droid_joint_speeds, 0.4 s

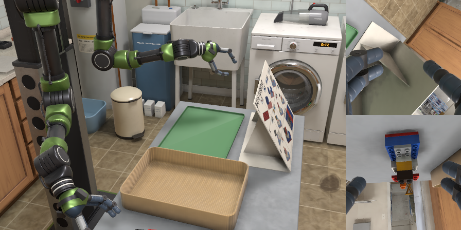R joints 60 -7 100 29 -39 -156, 424 -548 903, 72 13 -68, -18 98 0, 95, tips 0 -57 145, 12 55 146, -12 56 147. L joints 12 -13 116 -55 -25 -109, 563 373 1023, 73 23 -64, 44 56 70, 50, tips 0 34 145, 12 -33 147, -12 -33 147. Torso joints 712. Base. Camera 871 -1201 1676, -30 82 -49, 94 33 -3

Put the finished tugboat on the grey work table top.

[0.03, -0.01, 0.02, 0.02, -0.03, -0.02, 0.24, 0.000, 0.000, 0.000, 0.000, 0.000, 0.000, 0.000, 0.000, 0.000, 0.00, 0.00, 0.00, 0.00, 0.00, 0.00, 0.61, 0.000, 0.000, 0.000, 0.000, 0.000, 0.000, 0.000, 0.000, 0.000, 0.000, 0.000, 0.000, 0.000]
